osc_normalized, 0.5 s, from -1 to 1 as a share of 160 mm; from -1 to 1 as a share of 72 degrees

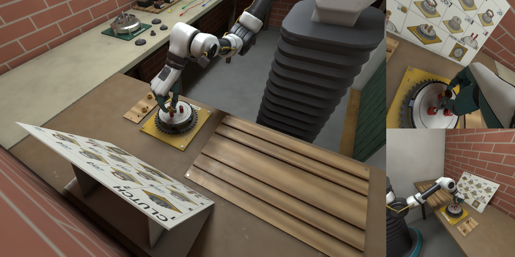R 552 -367 93, 0 1 -100, 96 -29 0, 7, tips 16 32 124, 16 62 125, 6 45 62, -10 43 56, -22 41 51. Base. Camera 917 -17 558, -53 -38 -76, -52 85 -6

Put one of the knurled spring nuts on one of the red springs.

[0.006, 0.001, 0.002, 0.003, -0.005, -0.679, 1.00, 0.000, 0.000, 0.000, 0.000, 0.000, 0.000, 0.000, 0.000, 0.000, 0.000, 0.000, 0.000, 0.000, 0.000, 0.000, 0.000, 0.000, 0.000]
